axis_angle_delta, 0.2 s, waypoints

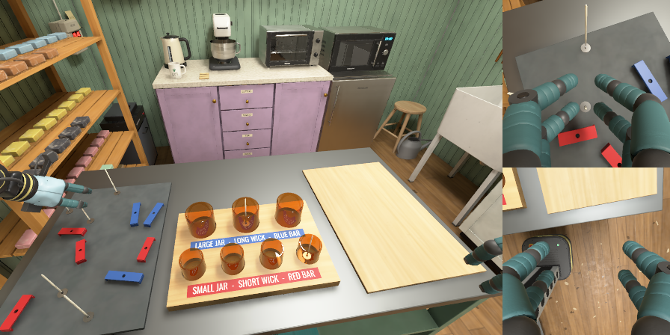R 283 -380 233, 20 -1 -98, -4 -100 0, 76, tips 19 -46 131, 19 46 131, -19 46 131, -19 -47 131. L 594 442 99, 58 -16 -80, -26 -97 0, 17, tips 19 16 131, 19 -16 131, -19 -16 131, -19 17 131. Base. Camera 138 -3 546, 78 -3 -62, -4 -100 0

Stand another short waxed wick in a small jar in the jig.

right position: 0.0 0.0 0.0; gripper: 7.7; thumb: 0.0 0.0 0.0; index: 0.0 0.1 0.0; middle: 0.0 0.1 0.0
left position: 0.0 0.0 0.0; gripper: 0.7; thumb: 0.0 -0.5 0.0; index: 0.0 0.5 0.0; middle: 0.0 0.6 0.0; ring: 0.0 -0.5 0.0
base: 0.0 0.0 0.0
